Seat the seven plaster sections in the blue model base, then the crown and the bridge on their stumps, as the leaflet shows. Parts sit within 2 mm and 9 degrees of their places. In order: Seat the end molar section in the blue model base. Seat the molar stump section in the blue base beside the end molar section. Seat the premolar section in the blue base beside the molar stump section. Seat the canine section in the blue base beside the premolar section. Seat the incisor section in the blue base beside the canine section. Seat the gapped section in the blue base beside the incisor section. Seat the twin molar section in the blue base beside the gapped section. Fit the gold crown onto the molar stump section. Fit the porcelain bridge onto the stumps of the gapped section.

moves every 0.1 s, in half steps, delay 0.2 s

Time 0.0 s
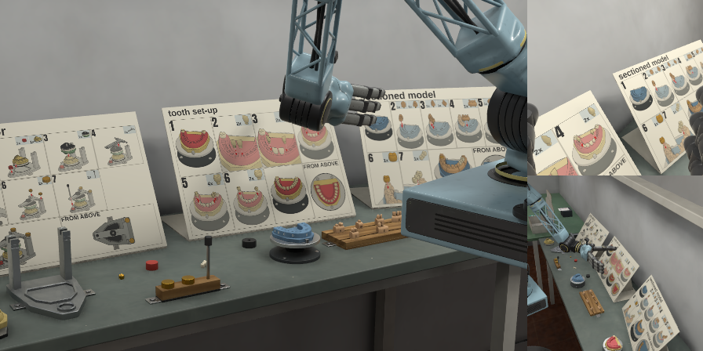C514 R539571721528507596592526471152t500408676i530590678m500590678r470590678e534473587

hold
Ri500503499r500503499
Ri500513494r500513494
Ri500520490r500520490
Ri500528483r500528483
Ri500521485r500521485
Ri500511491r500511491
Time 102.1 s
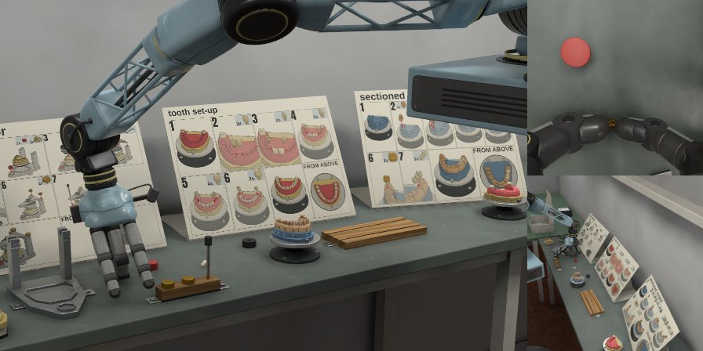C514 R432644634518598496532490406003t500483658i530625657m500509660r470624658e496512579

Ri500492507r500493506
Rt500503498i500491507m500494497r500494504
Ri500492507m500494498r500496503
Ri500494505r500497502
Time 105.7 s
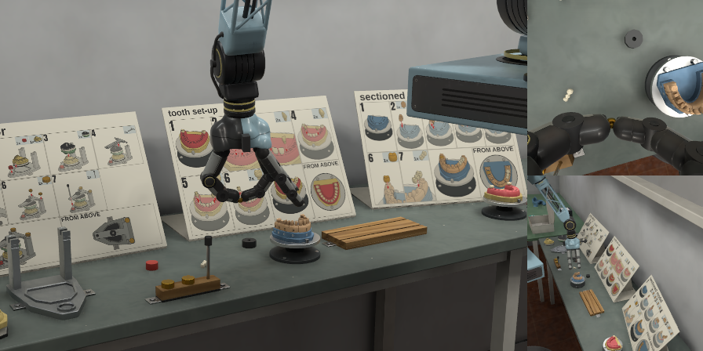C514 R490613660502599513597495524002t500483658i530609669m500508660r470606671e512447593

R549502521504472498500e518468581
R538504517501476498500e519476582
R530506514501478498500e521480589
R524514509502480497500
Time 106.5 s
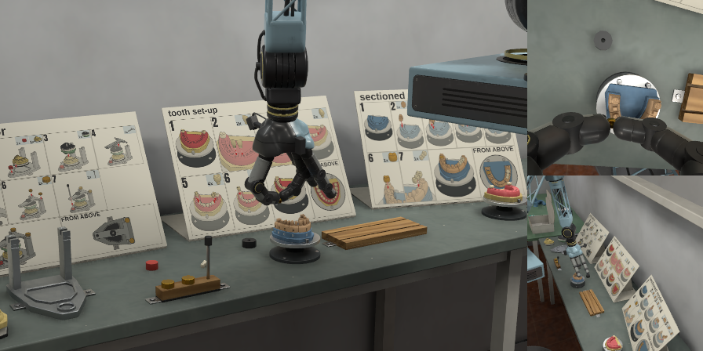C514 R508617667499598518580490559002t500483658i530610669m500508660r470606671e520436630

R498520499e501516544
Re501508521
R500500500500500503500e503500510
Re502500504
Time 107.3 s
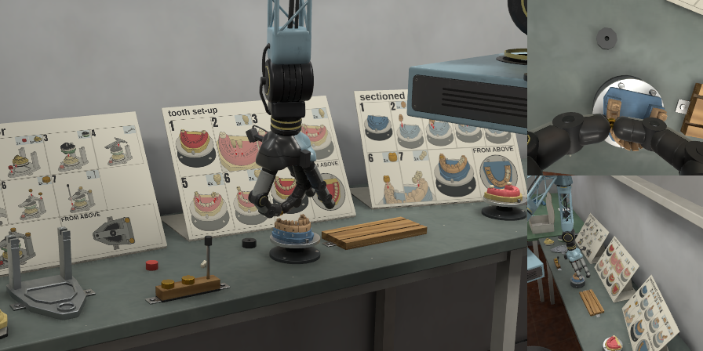C514 R509622667497598519575489565002t500483658i530610669m500508660r470606671e521439644

R505510504500502500500e499510517
R505510504e499510517
R503510502e498510516
R502510501e497508513
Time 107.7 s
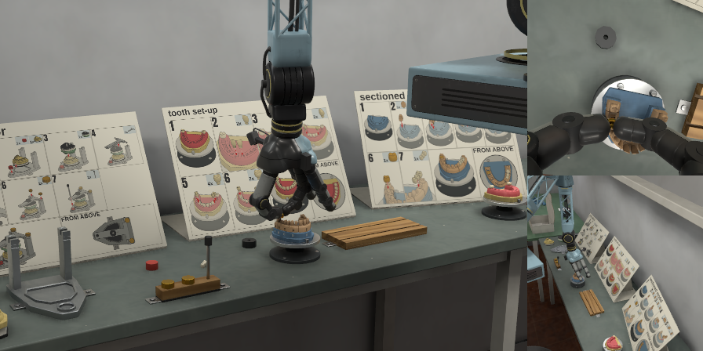C514 R509624668498598519575489565002t500483658i530610669m500508660r470606671e520441647

R500508500e498508512
R500508500e498508512
R500506500e499506507
Re500502503
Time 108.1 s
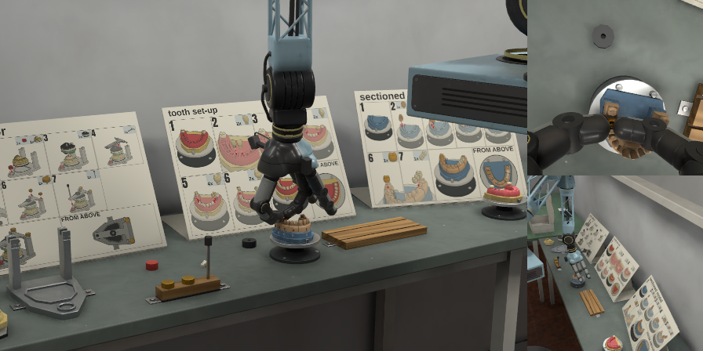C514 R510626668498598519576489565002t500483658i530610669m500508660r470606671e520443650

Re502500501
Re499500502
Re499500502
Re500500500
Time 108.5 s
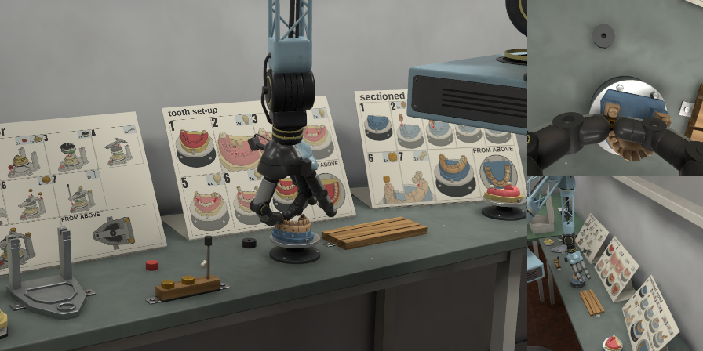C514 R510627668498598519576489565002t500483658i530610669m500509660r470606671e520444650

Re500500500
R500500500
hold
hold
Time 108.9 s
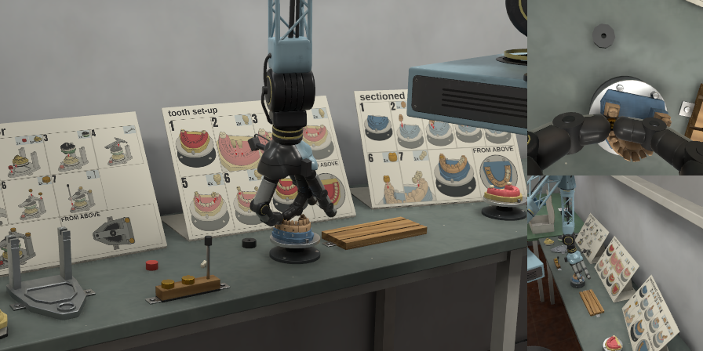C514 R510627668498598519576489565002t500483658i530610669m500508660r470606671e520444650

R500504500
R500506500
R500506500
Rt500503499m500493496
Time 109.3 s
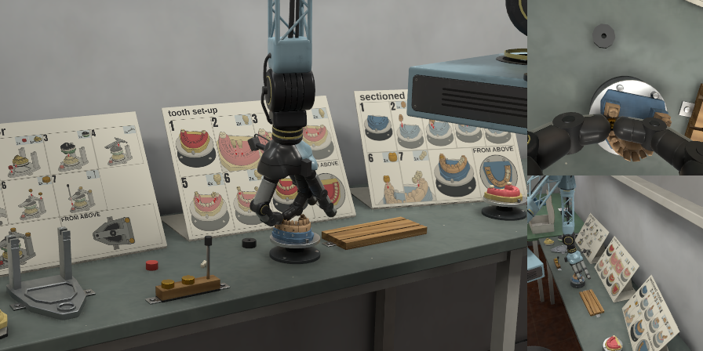C514 R510627668498598519576489565002t500483658i530610669m500509661r470606671e520444651

hold
hold
hold
hold
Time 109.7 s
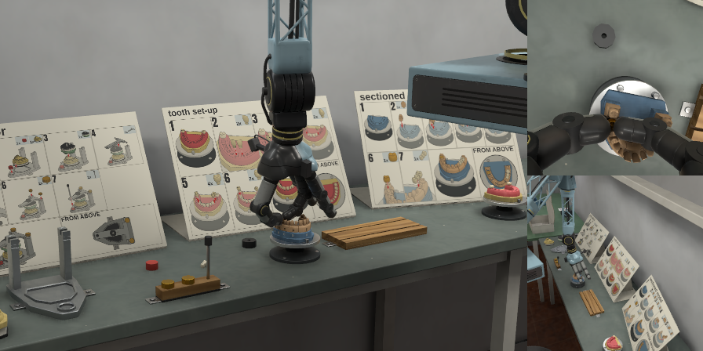C514 R510627668497598519576489565002t500483658i530610669m500509660r470606671e520444651

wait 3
R500502500
R502500501m500495497r500504498
Rt500501500i500501500m500498499r500501499
Rt500500499m500501500r500499500
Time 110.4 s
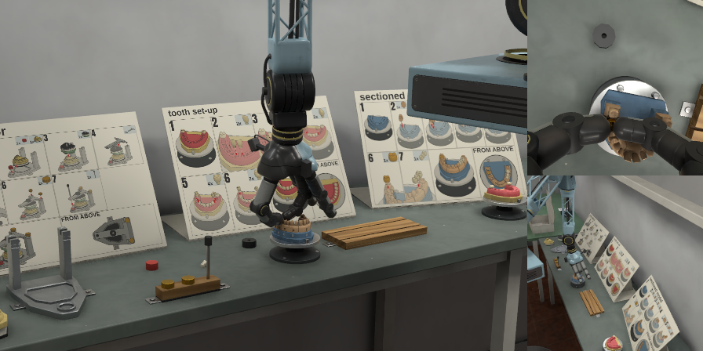C514 R509627668497598519576489565002t500483658i530610669m500509660r470606671e520444651

R500502500t500499500r500498502
Ri500500501m500501500r500496503
Rt500498500i500500501m500501500
Rt500496500i500499501m500504500r500498501
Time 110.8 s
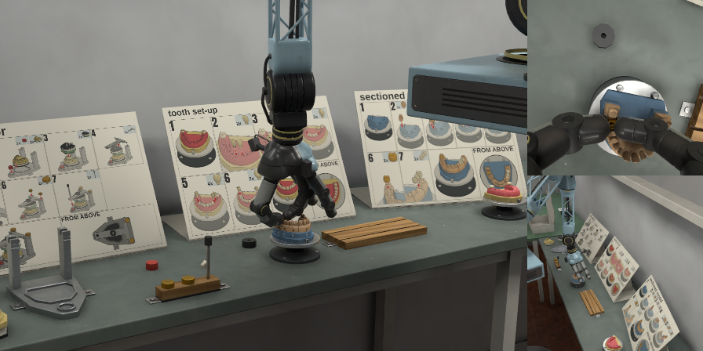C514 R510627668498598519576489565004t500483658i530610669m500510660r470606671e520444651

Rt500493500i500505497m500509500r500508495
Rt500495500i500510492
Rt500499500i500507494m500505500r500517488
Rt500502500r500511492
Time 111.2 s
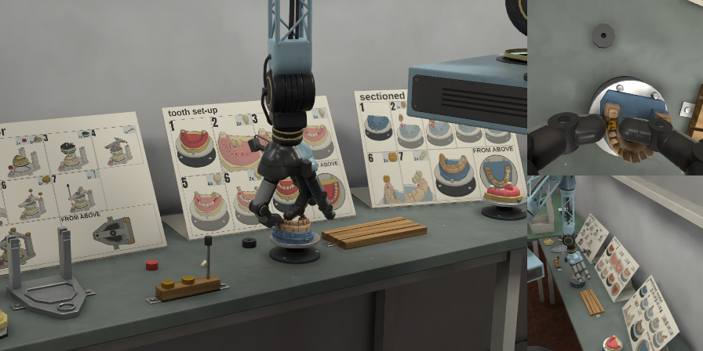C514 R510627668498598519576489565014t500478658i530612668m500515660r470605672e520444651

Rt500503500i500506496r500506495
Ri500513489r500505495
Ri500511491r500507493
Rr500508493
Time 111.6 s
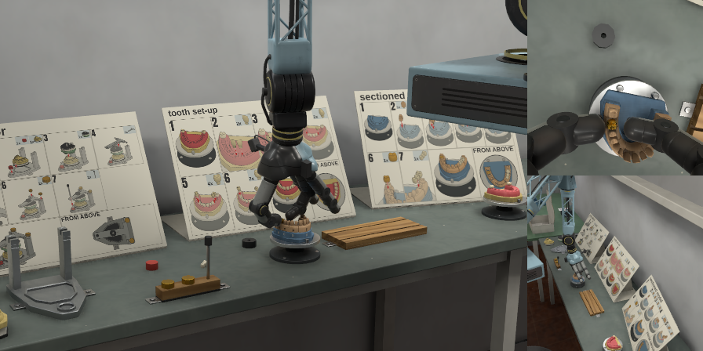C514 R510627668498598519576489565016t500479658i530616665m500518660r470616664e520444651

R500496500t500498500i500502498m500502500
R500482500t500496500m500504500
R503468500500500503500
R503460500500502510500
